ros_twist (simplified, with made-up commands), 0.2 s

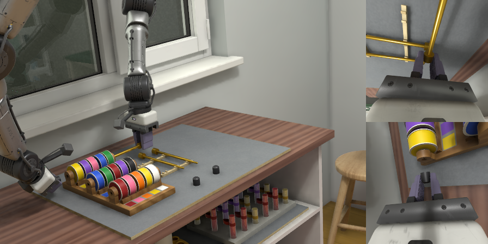R -250 -82 54, 1 75 -66, 74 -45 -50, 18. L -80 199 56, 0 0 -100, -86 51 0, 18. Camera 453 -1286 628, -25 92 -31, 97 23 -10

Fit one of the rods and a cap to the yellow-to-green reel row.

right_twist: {linear: {x: 0.000, y: 0.000, z: 0.000}, angular: {x: 0.00, y: 0.00, z: 0.00}}
right_gripper: {position: 0.009}
left_twist: {linear: {x: -0.066, y: -0.103, z: -0.001}, angular: {x: 0.00, y: 0.00, z: 0.00}}
left_gripper: {position: 0.009}
